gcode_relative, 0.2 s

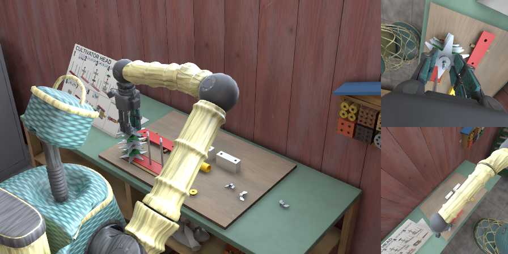R 571 234 155, -1 0 -100, 100 -9 -1, 37. Camera -588 -949 1194, 67 52 -54, 60 -80 -3

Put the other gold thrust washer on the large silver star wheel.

G91 G1 X-1.5 Y-13.8 Z24.4
